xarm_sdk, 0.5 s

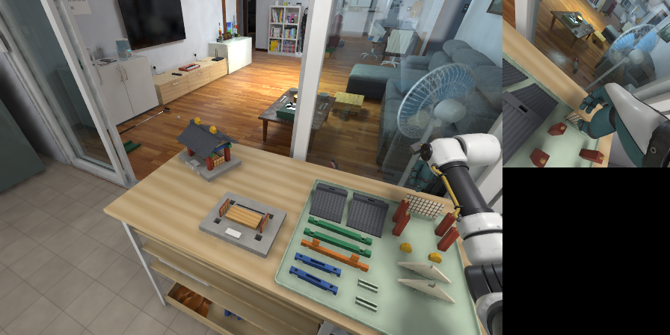R 482 -688 149, 0 1 -100, 83 -56 0, 18, tips 15 30 124, 24 63 126, 6 64 126, -10 40 66, -21 39 59. Base. Camera 92 -31 630, 77 -22 -60, -27 -96 0
arm.set_servo_cartesian([481.6, -687.7, 148.9, -180.0, -0.5, 55.9])
arm.set_gripper_position(163)
arm.move_thumb(15.1, 30.2, 124.1)
arm.move_index(24.2, 63.5, 125.6)
arm.move_middle(6.2, 63.8, 125.6)
arm.move_ring(-9.6, 40.4, 65.7)
arm.move_little(-21.3, 38.9, 59.4)
base.move(0.0, 0.0, 0.0)

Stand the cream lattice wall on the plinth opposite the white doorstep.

arm.set_servo_cartesian([467.6, -741.0, 113.1, -180.0, 0.0, 48.3])
arm.set_gripper_position(169)
arm.move_thumb(15.2, 30.4, 124.1)
arm.move_middle(6.2, 63.9, 125.6)
arm.move_ring(-9.6, 40.5, 65.6)
arm.move_little(-20.8, 38.9, 58.9)
base.move(0.1, 0.2, 0.0)
